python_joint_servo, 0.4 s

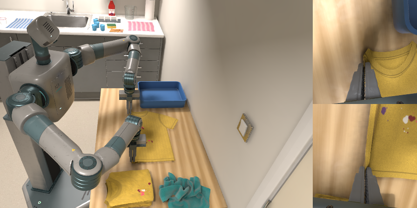R joints 84 35 -95 114 -98 84 -26, 534 -132 807, 0 0 -100, 96 28 0, 4. L joints 94 54 -111 137 -102 76 10, 419 248 807, 0 1 -100, 96 28 1, 3. Torso joints 632. Base. Camera 704 -914 1798, -7 79 -61, 98 16 8
right.servo_j([1.463, 0.605, -1.655, 1.989, -1.717, 1.472, -0.459])
right.gripper.move(0.004)
left.servo_j([1.642, 0.936, -1.942, 2.387, -1.783, 1.332, 0.183])
left.gripper.move(0.003)
torso.move(0.632)
base.move(0.000, 0.000, 0.000)

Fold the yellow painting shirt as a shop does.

right.servo_j([1.460, 0.610, -1.657, 2.000, -1.721, 1.472, -0.452])
right.gripper.move(0.000)
left.servo_j([1.636, 0.937, -1.943, 2.389, -1.780, 1.331, 0.183])
left.gripper.move(0.000)
